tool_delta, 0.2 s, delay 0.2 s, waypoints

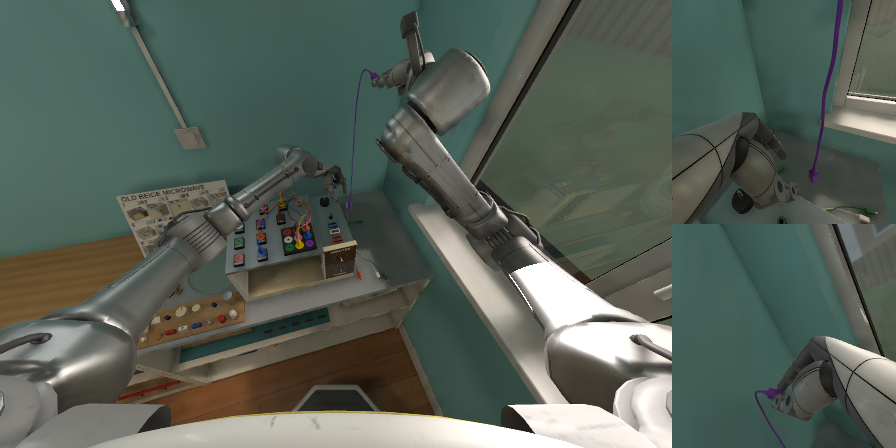R 98 157 542, -58 39 71, 72 -16 67, 1, tips 16 38 135, 17 61 135, 7 48 69, -11 46 61. L 17 544 619, 42 87 -25, -50 0 -86, 22, tips 14 -24 134, 16 -77 135, 7 -47 80, -11 -43 71. Base. Head 0 49. Camera 1636, 0 75 66, 100 0 0

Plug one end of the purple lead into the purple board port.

R499501500500500500499t498509498i501492498m500500499r500500499 L508503514501500499492t500491498i501509498m500501499r500500500 B500500500 E499500
